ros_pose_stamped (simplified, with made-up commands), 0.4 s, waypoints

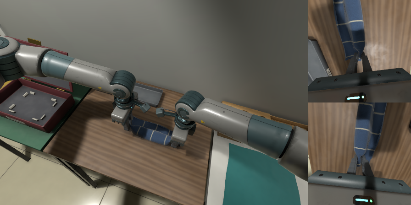R 575 -181 13, 0 0 -100, 100 0 0, 17. L 576 34 13, 1 0 -100, -100 1 -1, 16. Base. Camera 265 -151 639, 60 15 -79, 33 -94 7
right_pose: {position: {x: 0.5755, y: -0.1807, z: 0.0131}, orientation: {x: -0.709, y: -0.706, z: -0.002, w: 0.000}}
right_gripper: {position: 0.0172}
left_pose: {position: {x: 0.5760, y: 0.0343, z: 0.0131}, orientation: {x: -0.705, y: 0.709, z: -0.003, w: 0.001}}
left_gripper: {position: 0.0160}
base: {forward: 0.0000, left: 0.0000, turn_left: 0.000}

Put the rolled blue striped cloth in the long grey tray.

right_pose: {position: {x: 0.5751, y: -0.1807, z: 0.0121}, orientation: {x: -0.709, y: -0.706, z: 0.000, w: 0.000}}
right_gripper: {position: 0.0127}
left_pose: {position: {x: 0.5762, y: 0.0346, z: 0.0122}, orientation: {x: -0.705, y: 0.709, z: -0.002, w: -0.001}}
left_gripper: {position: 0.0116}
